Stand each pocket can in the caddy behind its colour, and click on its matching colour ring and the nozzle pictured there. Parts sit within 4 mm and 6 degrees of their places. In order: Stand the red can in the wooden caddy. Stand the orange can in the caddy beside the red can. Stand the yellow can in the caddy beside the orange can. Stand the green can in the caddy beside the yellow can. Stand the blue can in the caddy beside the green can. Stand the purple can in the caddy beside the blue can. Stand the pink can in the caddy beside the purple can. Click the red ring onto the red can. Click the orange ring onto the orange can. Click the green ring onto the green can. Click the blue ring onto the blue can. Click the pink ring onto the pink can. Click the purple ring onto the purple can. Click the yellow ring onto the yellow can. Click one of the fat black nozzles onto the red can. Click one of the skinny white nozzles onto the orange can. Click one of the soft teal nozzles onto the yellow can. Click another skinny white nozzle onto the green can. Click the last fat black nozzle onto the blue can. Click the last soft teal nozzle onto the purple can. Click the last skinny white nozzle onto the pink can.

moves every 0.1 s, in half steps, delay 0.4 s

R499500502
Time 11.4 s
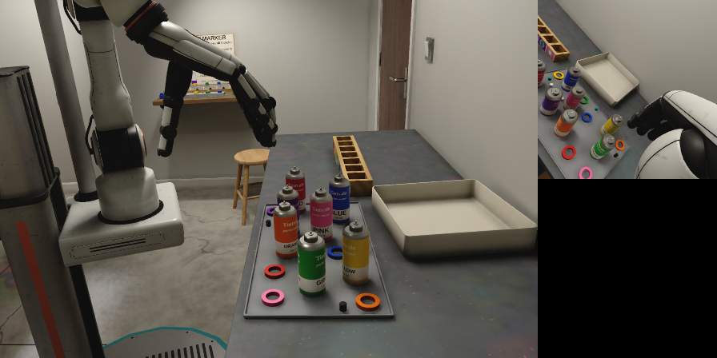C521 R477551422500600500596500528136t521485675i530648677m506649678r482650673l460647646e406488502

hold
Ri501500500m501500500r500485502l500497502
Ri503500500m502500500r501441491l502469509
Ri503500500m503500500r502416458l509424494
Rr503430425l510414454
Rr502470440l506446436
Rr501494471l501487452
Ri501500500r501500495l499502479
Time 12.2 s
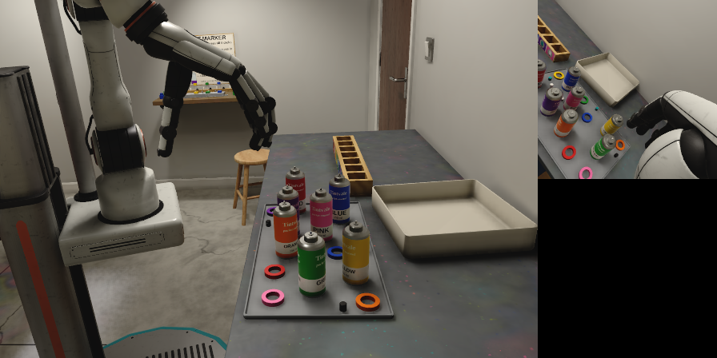C521 R477551422500600500596500528136t521485675i532648677m507649678r483607670l462626654e406488502

Rr501500497l501500495
Rr500501493l501500495 B501505500
B502517500
Rr500500497l501501498 B504533500
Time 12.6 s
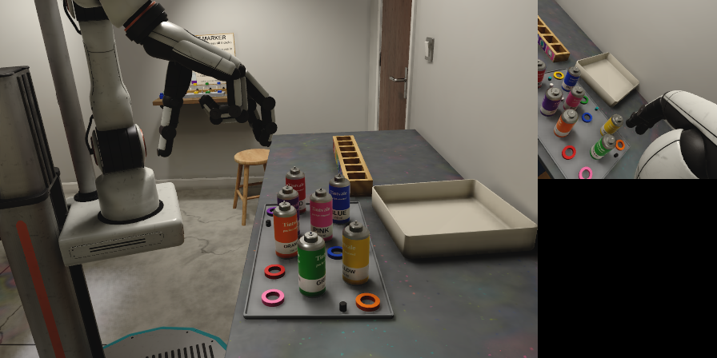C521 R477551422500600500596500527136t521484675i533648677m509649678r485557601l469554593e406488503

Rr500500499 B506546501
B508553501
R501498503 B508552501
B506545500
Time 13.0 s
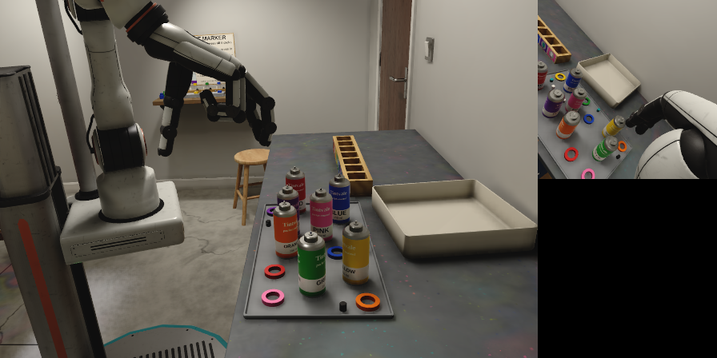C521 R477552424500600501596500528136t521484675i534648677m509649678r486557595l470555585e406488505

B504533500
B502517500
hold
hold
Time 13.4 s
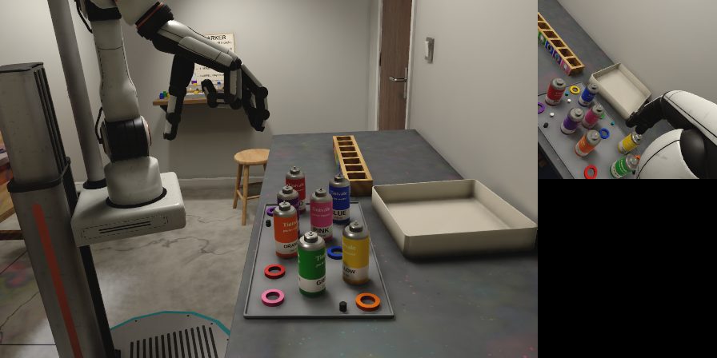C521 R474551449500600500596500528136t521484675i534648677m509649678r486557594l470556585e403488526

hold
hold
hold
hold
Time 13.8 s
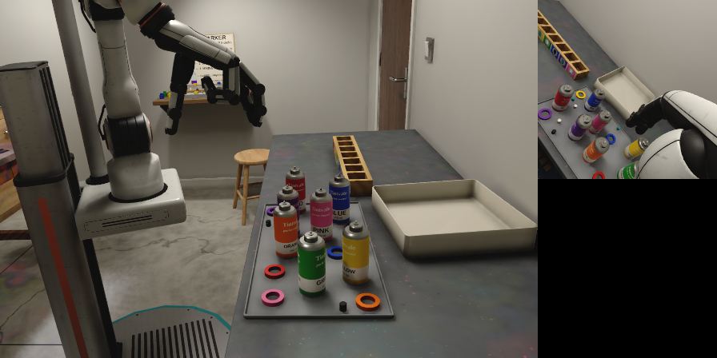C521 R472551455500600500596500528136t521484675i534648677m509649678r486557594l470556585e401488536

hold
R508506515t500504501i500493501m500496500
R517514530t500509501i500488501m500491500
R529522550t500511501i500486500m500488500
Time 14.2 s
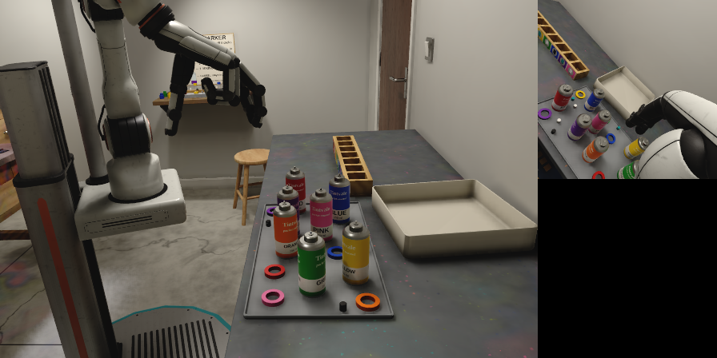C521 R473551454500600500596500528136t521484675i534648677m509649678r486557594l470556585e401488535

R538530565501502498500t500513500i500489500m500488500
R545536577500506496500t500512500i500488500m500488500
R547540582501510494500t500512500i500487500m500488500
R546540584501510494500t500513500i500488500m500488500
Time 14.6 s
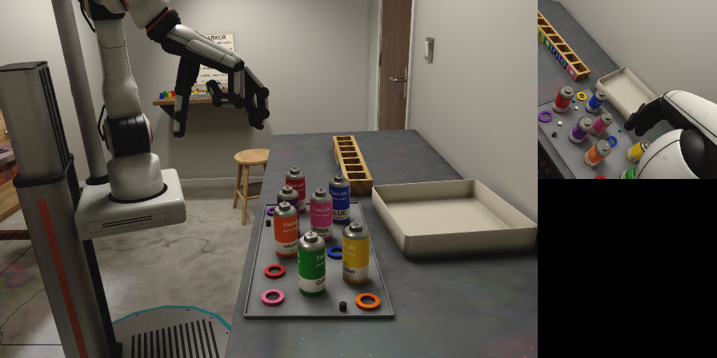C521 R474553458500600500596500528132t521489676i534641678m509645678r486557594l470556585e401488537

R548540585500512491500t500512500i500488500m500488500
R548540585500512491500t500511500i500495500m500488500
R548542585503512490500t500508500i500495500m500495500
R547542582503514490500t500503500m500495500
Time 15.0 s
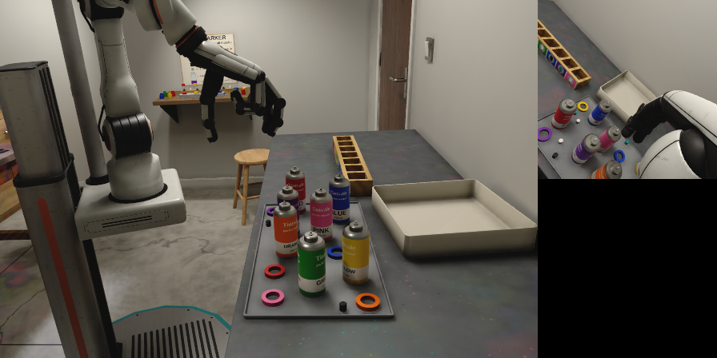C521 R485562475501600501597498523096t522506677i534622678m509627678r486557594l470556585e396487546

R547544582501514489500t500503500
R548546585500512491500t500506499i500496499m500495499r500500498l500500499
R547546582502508492500t500501500i500499500m500499500r500499500
R543544576501506494500i500501500
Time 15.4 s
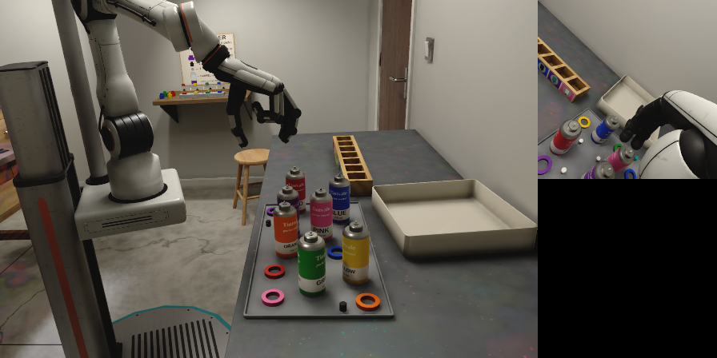C521 R496571493506600501599494514073t522520677i534613678m509615678r486557594l470556585e388488553

R538542565r500500501l500500501
R527534546i500501500
R516526527502500496500
R506512510
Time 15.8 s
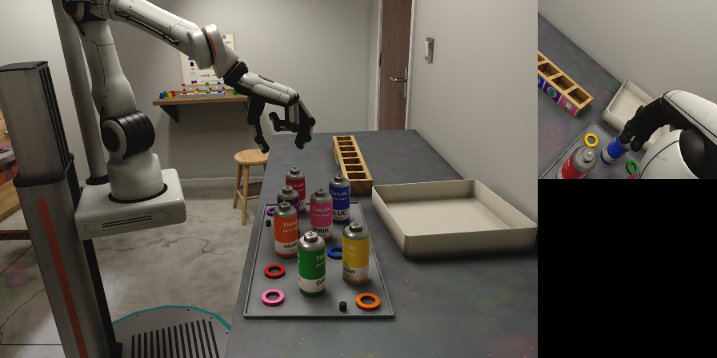C521 R506581511510599501599490506067t522523676i534610678m509611678r486557593l470556584e382489553

R501504503
hold
hold
R503512499
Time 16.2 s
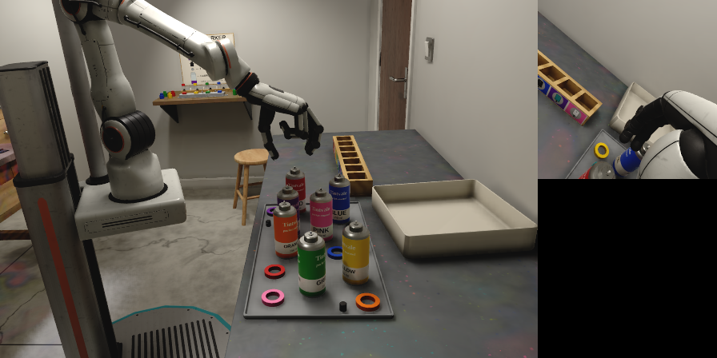C521 R512588519511599500599489505069t522521677i534612678m509612678r486557594l470556585e383489550

R506528501
R506546501
R504556500
R500560500
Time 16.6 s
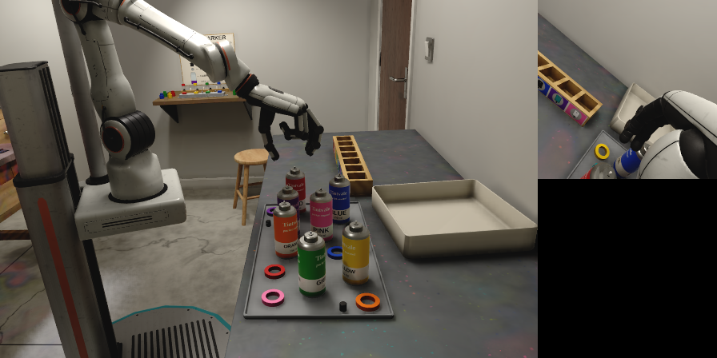C521 R512588519512599501599488505069t522521677i534612678m509612678r486557594l470556585e383489550

R500554500
R498542499
R498528499
R500512500
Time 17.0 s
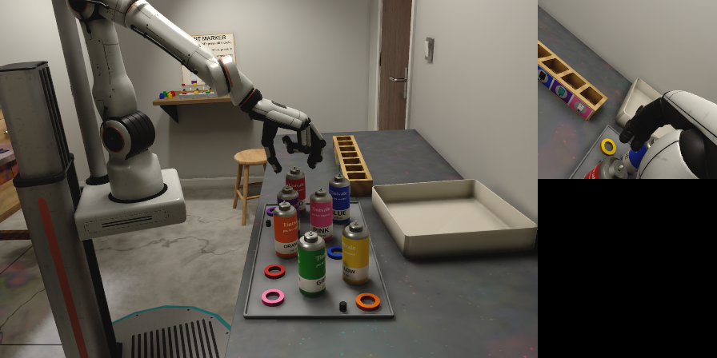C521 R513599519512599501599488505069t522521677i534612678m509612678r486557594l470556585e389488547

hold
hold
hold
hold
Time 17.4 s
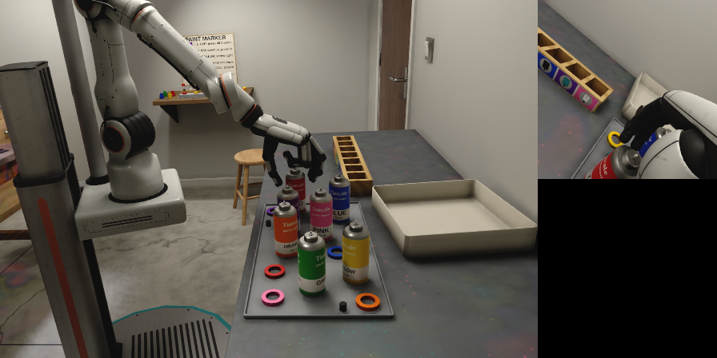C521 R513607519512599501599488505069t522521677i534612678m509612678r486557594l470556585e395487545

Rt500503500i500497500m500497500
Rt500505500i500495500m500495500
Rt500505500i500495500m500495500
Rt500504500i500495500m500495500
Rt500504500i500495500m500495500
Rt500504500i500495500m500495500
Rt500504500i500495500m500495500
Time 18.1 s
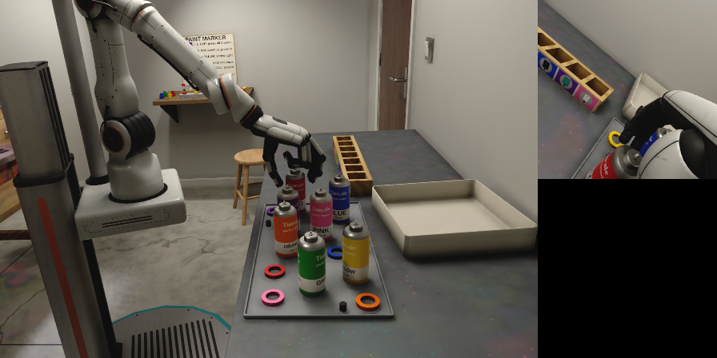C521 R513607519512599501599488505064t522523677i534609678m509609678r486557594l470556585e395487545

Rt500504500i500495500m500495500
Rt499504500i500495500m500495500
Rt499499500i500495500m500495500
Rt500504499i500499499m500498499r500500499l501500499
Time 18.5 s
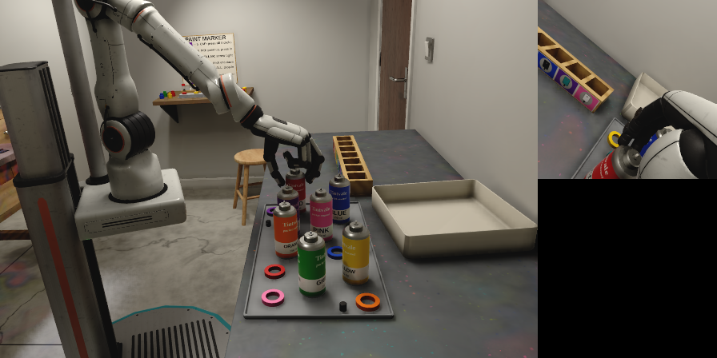C521 R513607519512599501599488505053t522529677i534603678m509603678r486557594l470556585e395487545

Rt501512498i499497499m500496498r500500496l501500496
Rt502521496i499494498m500494497
Ri499492498m500492497r500500496l501501496
Rt501519496i499491498m500490497r500500496l501501496
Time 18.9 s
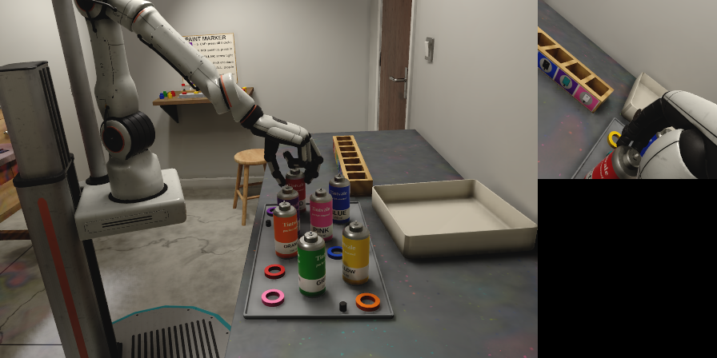C521 R513607519512599501599488505047t521530677i534598678m509598678r486557594l470556585e395487545

Rr500500496
R500496500r500501496l500501497
R499488502r500501496l500501497
R500476504
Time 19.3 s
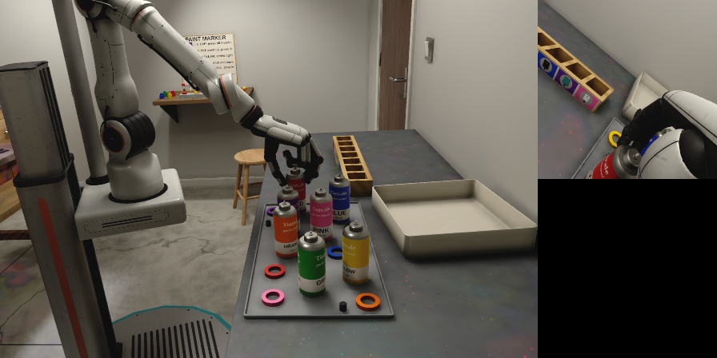C521 R513607519512599501599488505044t522533676i534598678m509598678r486557590l470556581e395487545

R507460517r500501496l500501497
R516448532
R526446557
R534452576t502519496r499502498l500501498
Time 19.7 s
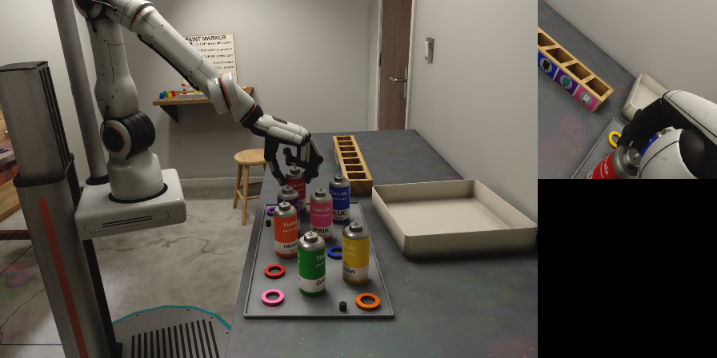C521 R513606519512599501599488505044t522532676i534598677m509598678r486557585l470558577e394487545

R541460586
R539470585501502498500
R536480586503504499500r500502499
R534482585
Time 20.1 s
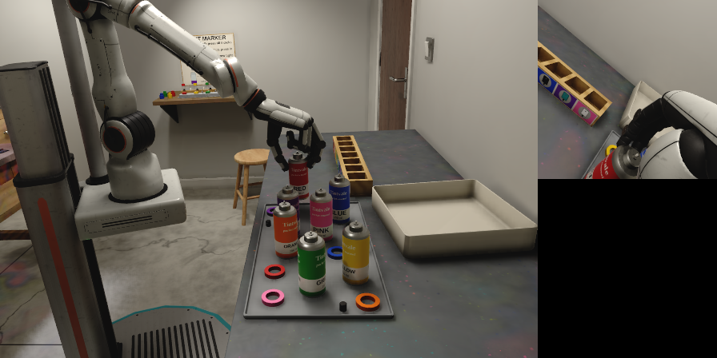C521 R515598524512599500599488505044t521532677i534598677m509598678r486558582l469559574e389488546

R534486590503502499500
R535488594501502498500
R535490597501504498500
R536488600
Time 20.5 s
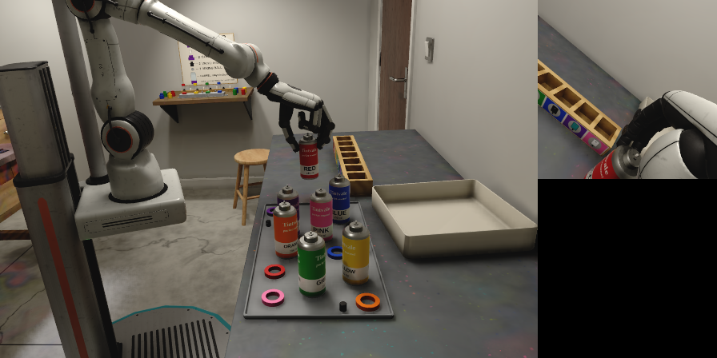C521 R524591543512599500599488504044t522532677i534598677m509598678r486560580l469559572e390488544

R536490600503502499500
R536492600503504499500
R534494601
R535494599501502498500
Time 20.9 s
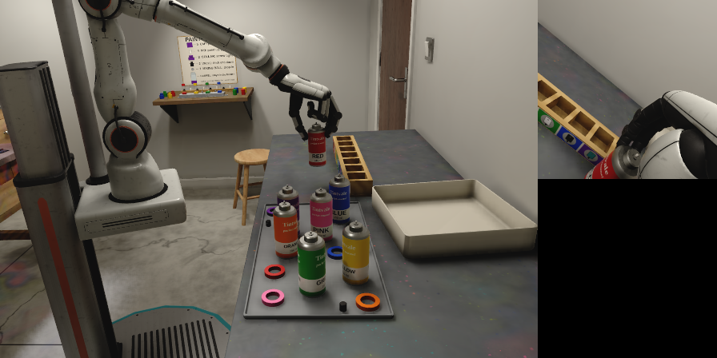C521 R533588565512599499599488502044t522532677i534598677m509598678r486561579l469559572e398487544

R535494599501502498500
R534494601503502499500
R532494600503502499500
R535494599501502498500
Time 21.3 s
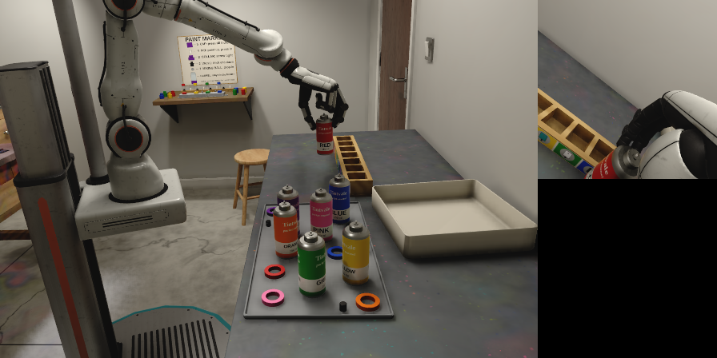C521 R541587587512599500599488499044t522532677i534598677m509598678r486561579l469559572e410488549

R535496599501502498500
R534498601
R532498600503502499500
R534500601
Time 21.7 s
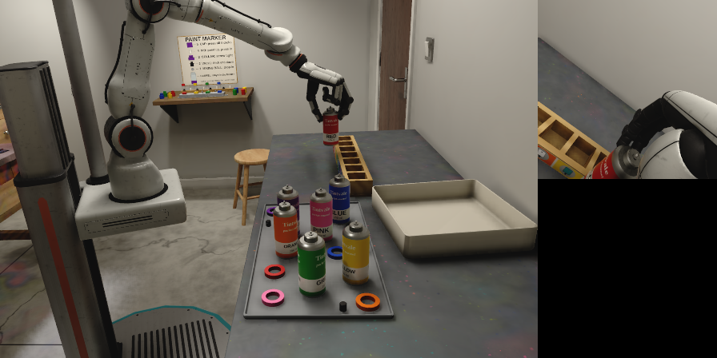C521 R549586609511599499599488497044t522532677i534598677m509598678r486561579l469559572e423492558

R534502596
R529506587
R523508569
R515512543
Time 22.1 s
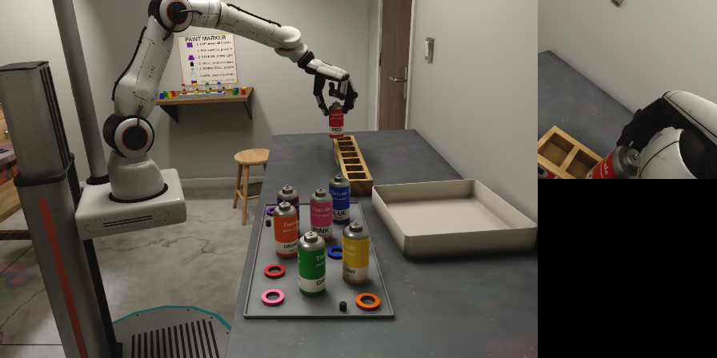C521 R556586629511599499599489496044t522532677i534598677m509598678r486561579l469559572e434500570

R508510520
R504504506
hold
R497496496501500498500
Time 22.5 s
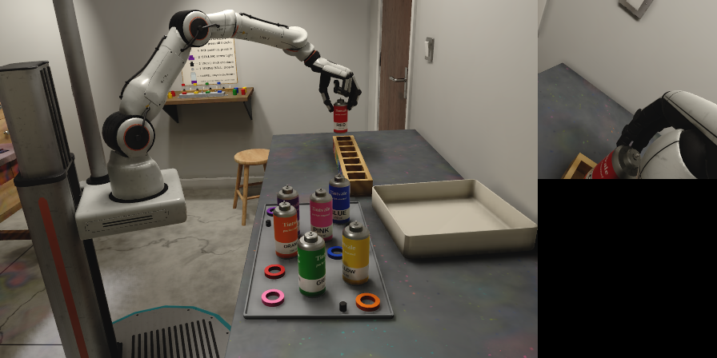C521 R563588651511599499599489495044t522532677i534598677m509598678r486561579l469559572e444511583

hold
hold
hold
hold
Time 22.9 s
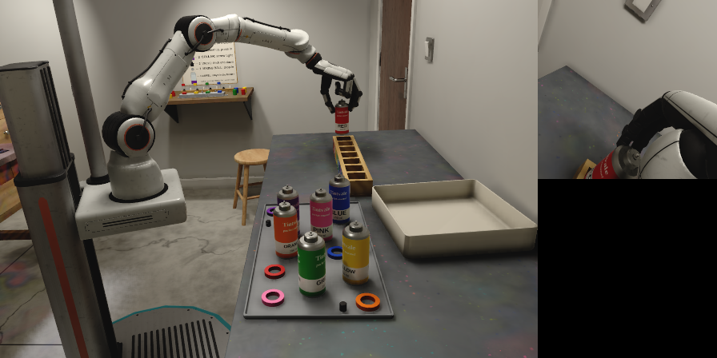C521 R565590654512599499599488495044t522532677i534598677m509598678r486561579l469559572e445513585

R499494493
hold
hold
hold
R503504495
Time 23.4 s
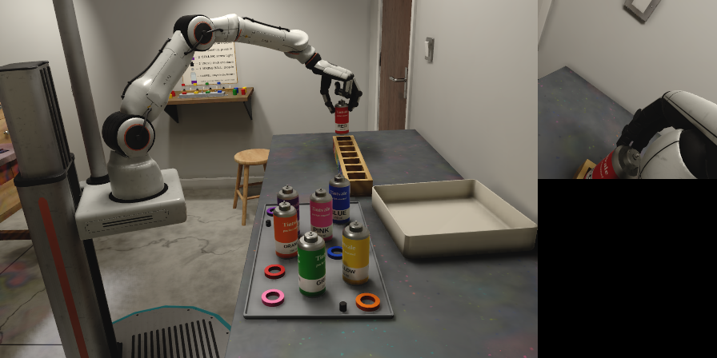C521 R564590654512599499599488495044t522532677i534598677m509598678r486561579l469559572e445513585

R506514492
R506522492
R502524496
R499528497
R499534497
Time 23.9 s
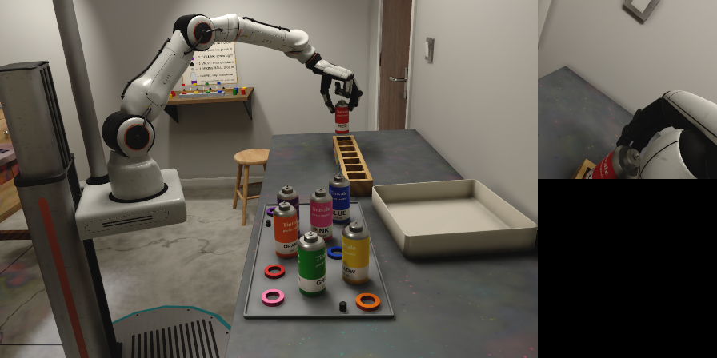C521 R565590653512599499599488495044t522532677i534598677m509598678r486561579l469559572e445513584

R499538497
R497540496
R496532498
R498518499
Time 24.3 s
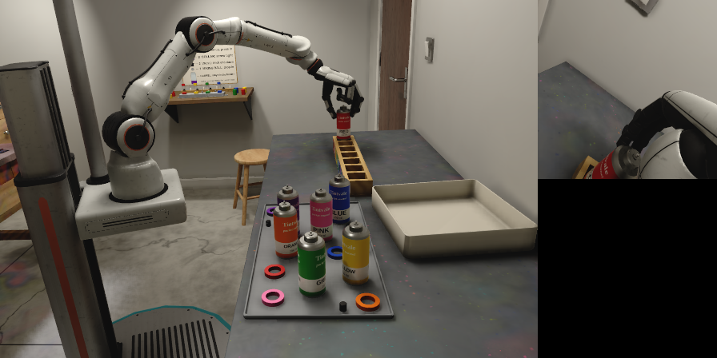C521 R566596653512599499599488495044t522532677i534598677m509598678r486561579l469559572e446514585

R499504497
hold
R499496497
hold
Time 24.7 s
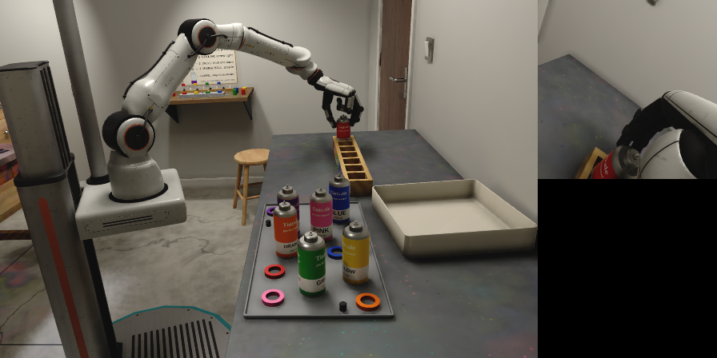C521 R566605652512599499599488495044t522532677i534598677m509598678r486561579l469559572e448516586

hold
hold
R497498496t500510498i500496499m500496499
R499500497t501500500i500499500m500499500
Rt500499500i500501500m500501500
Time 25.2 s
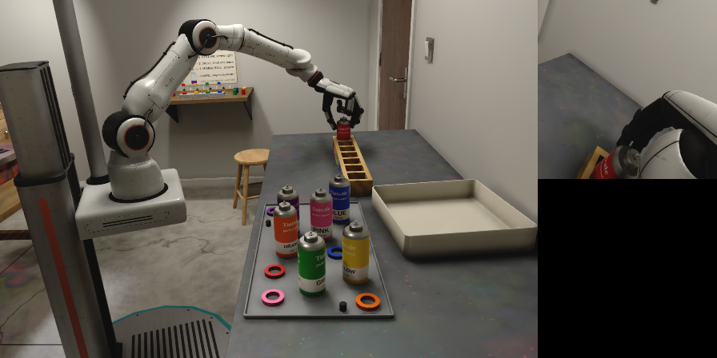C521 R566606653512599499599488495044t522532677i534598677m509598678r486561579l469559572e448516586

R499496497t500499500i500502500m500502500
R495482496t500498500i500502500m500502500
R495460491t500497500i500503500m500503500
R493432479t500492500i500508500m500509500r500498505l501498504
R488418461t499494500i500508500l500498504
R478416439m500506500r500497510l501497508
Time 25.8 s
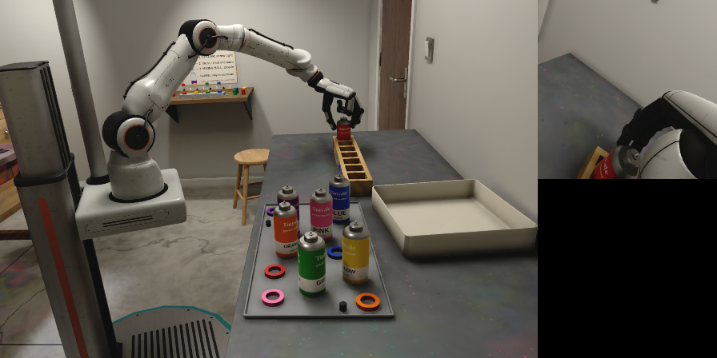C521 R566606653512599499599488495048t522530677i534599678m509599678r486561579l469559572e448516586

R474426421500502500500l500499505
R470442406499508502500r499500505
R467454398499512502500r500500503l500500502
R466466395499514502500i499501500r500500503l501500502
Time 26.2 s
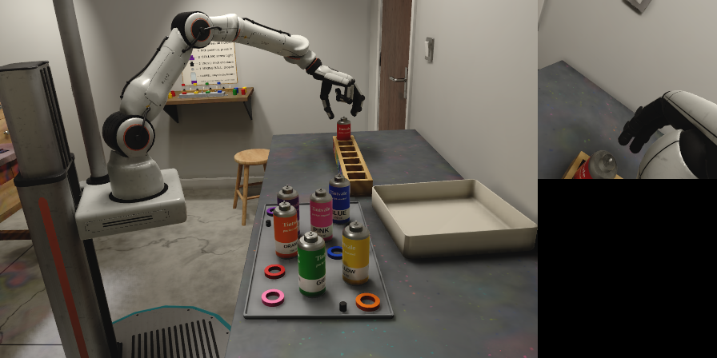C521 R564592647513599500599487495063t522524677i534608678m509608678r486559584l469557576e444511582

R464474390499514502500l501500502
R465482392499516502500r500500502l501500502
R464486390497518501500
R463492387496518503500l500499502
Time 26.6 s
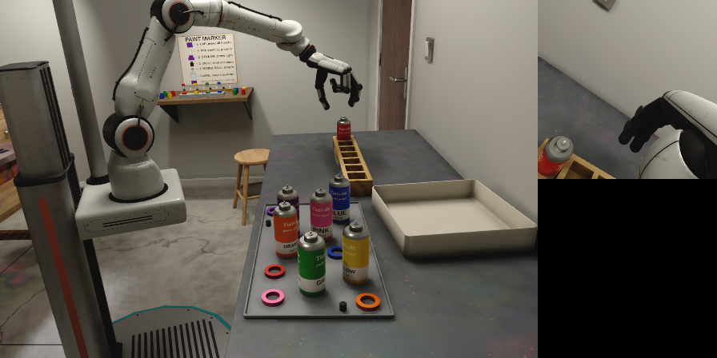C521 R557580627513599499599487489065t521523677i534609678m509609678r486558591l469556581e434499570

R463496387496520503500
R466498390499520502500
R465500392499520502500
R464502390497520501500l501500500
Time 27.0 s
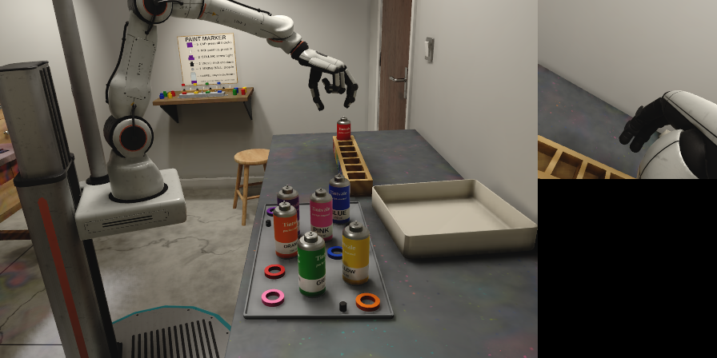C521 R550576604513599498597487478065t521523677i533610678m509609678r486558594l470556583e422492559

R464504390497522501500
R464506390497522501500
R465508392496522503500
R465510392497522501500
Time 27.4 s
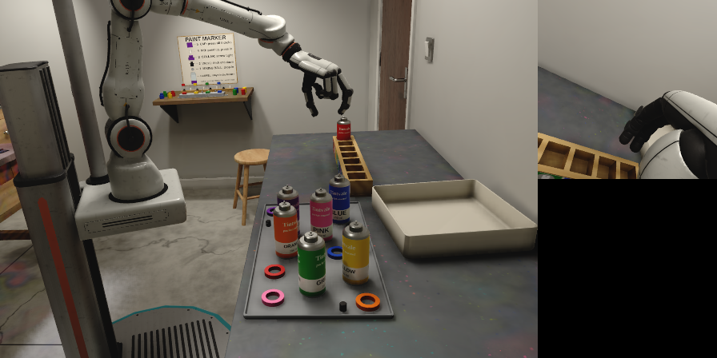C521 R542576580512599497593488464065t521523677i533610678m509609678r486558594l469555584e412489550

R466510390497522501500
R466510390497520501500
R464510390497520501500
R463512391497520501500
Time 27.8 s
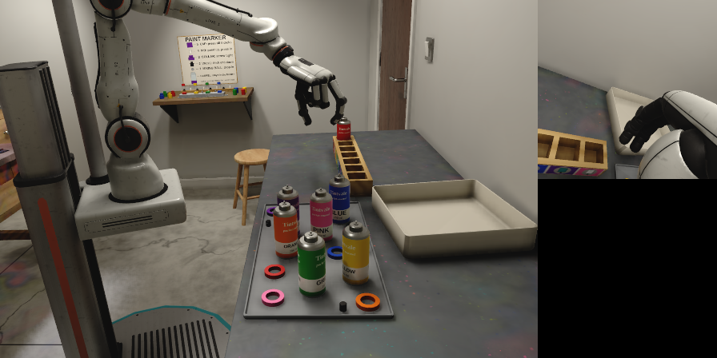C521 R535577557511599495586488450065t521523677i533610678m509609678r486558594l470555584e402487545

R465510392497520501500
R467512393497520501500
R466512390497518501500
R466512390497516501500
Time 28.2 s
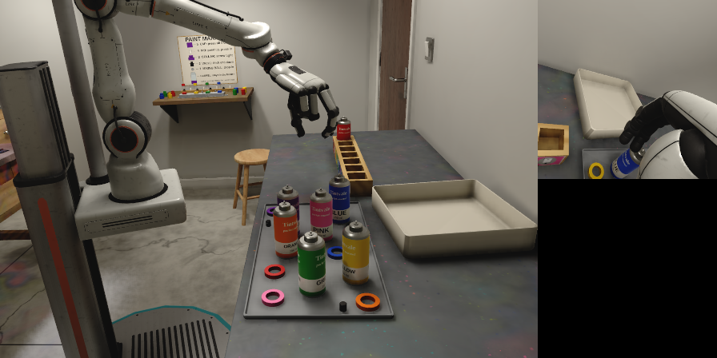C521 R527580533510599493578488438065t521523677i533610678m509609678r486558594l470555584e394487543

R466510390497516501500
R465514392497516501500
R466514390497514501500
R466514390
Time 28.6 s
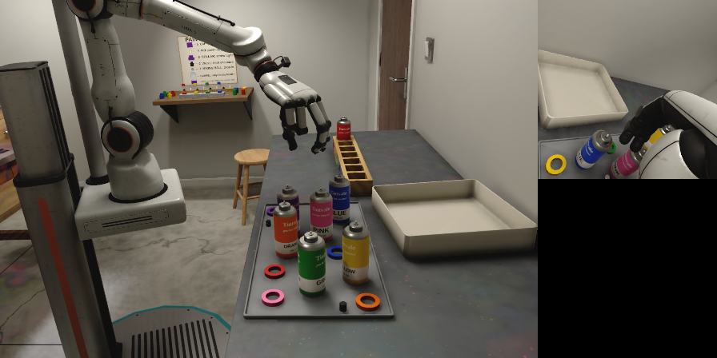C521 R519583510509599492569488428065t521523677i533610678m509609678r486558594l470555584e390488544

R465516392
R466518399
R471518413
R478518434
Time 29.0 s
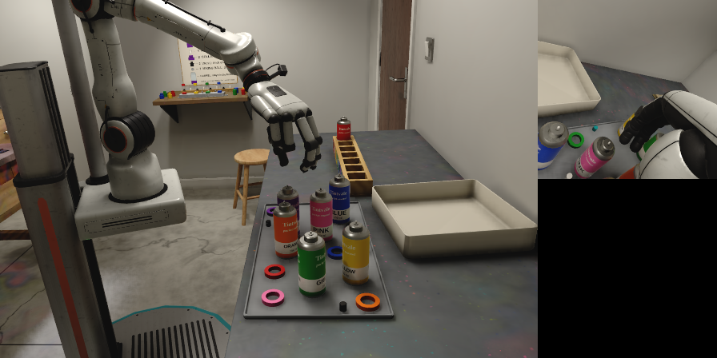C521 R512585487507599492562489422065t521523677i533610678m509609678r486558594l470555584e391488546

R487516458
R494510480
hold
hold
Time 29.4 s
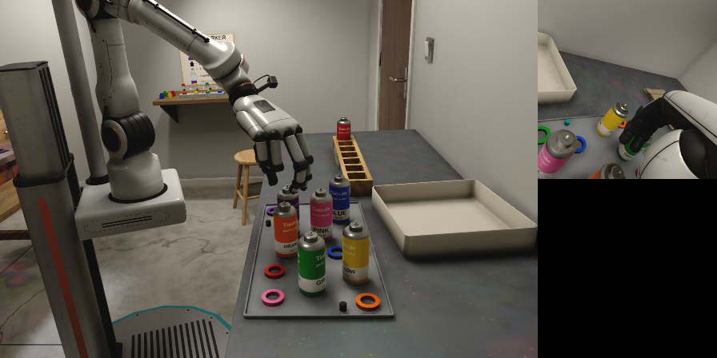C521 R506589469507599492561489422065t521523677i533610678m509609678r486558594l470555584e395487545

hold
hold
hold
R501500503
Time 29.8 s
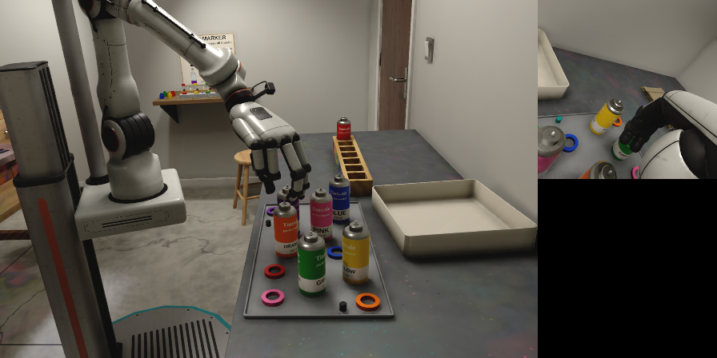C521 R504591463507599491561488422065t521523677i533610678m509609678r486558594l470555584e397487544

R500500504
hold
hold
hold
R502508505
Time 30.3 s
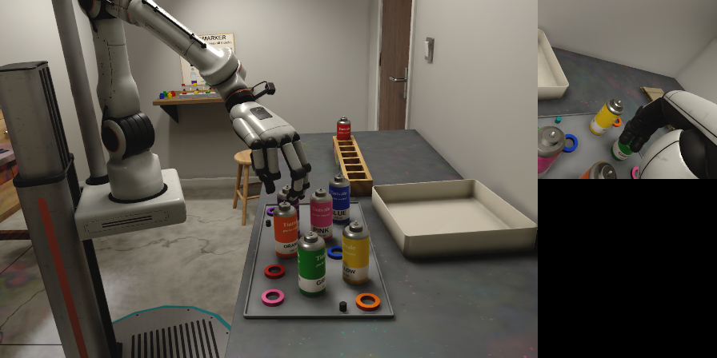C521 R504591463507599490561488422065t521523677i533610678m509609678r486558594l470555584e397487544

R502520510
R500536509
R500548504
R499550502
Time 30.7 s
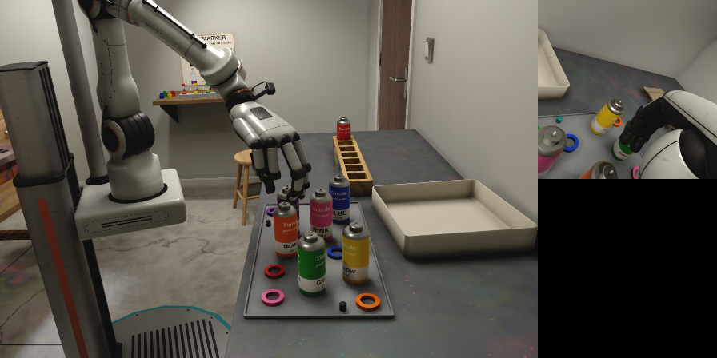C521 R504592464507599490561488422065t521523677i533610678m509609678r486558594l470555584e397487544

R499546502
R499534502
R500522500
R500508500
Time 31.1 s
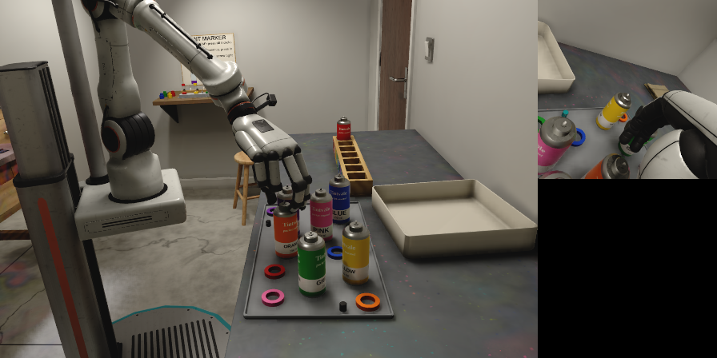C521 R504599465507599490561488422065t521523677i533610678m509609678r486558594l470555584e400487542

hold
hold
hold
Rt500503500i500498500m500497500
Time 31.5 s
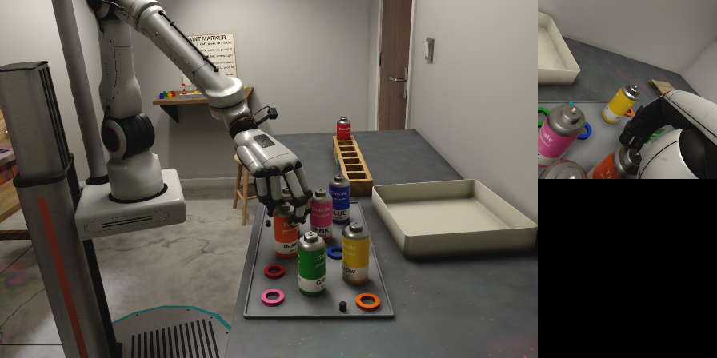C521 R505607465507599491561488422065t521523677i533610678m509609678r486558594l470555584e404488540

Rt500505500i500496500m500495500
Rt500505500m500495500
Rt500505500i500496500m500495500
Rt500504500i500496500m500495500
Rt500504500i500496500m500495500
Rt500504500i500496500m500495500
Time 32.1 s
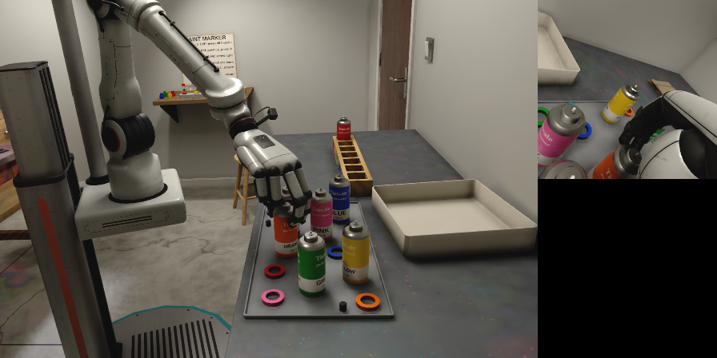C521 R505607465507599491561488422059t521526677i533607678m509606678r486558594l470555584e404488540

R499500502t500504500i500496500m500500499
Rt500499500m500501500
Rt500499500i500500501
Rt500507499i500498500m500495499r500500499l500500499
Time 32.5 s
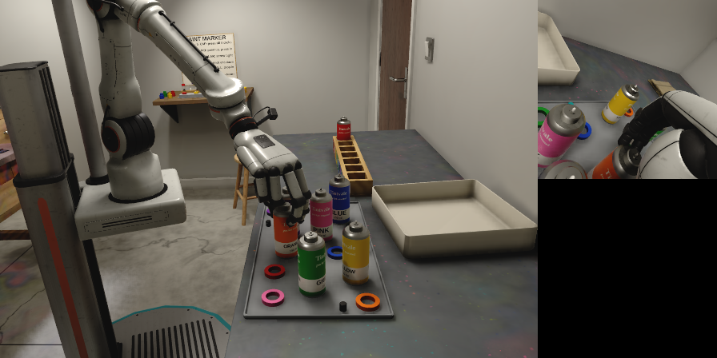C521 R505607465507599491561488422049t522531677i533602678m509600678r486558594l470555584e404488540

Rt501515497i500495499m500492498r500500496l500500496
Rt501520496i499492498m500490497l501501496
Ri499492498m500490497r500500496l501501496
R500496500t501519496i499491498m500489497r500500496l501501496
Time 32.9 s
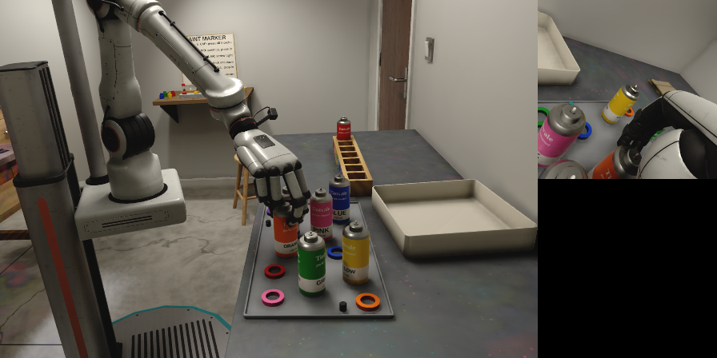C521 R505607465507599491561488422049t521531677i533600678m509601678r486558594l470555584e404488540

R498486499r500500496
R498472499i499492498r500501496l500501497
R500448500m499490497r500501496l500501497
R500426500
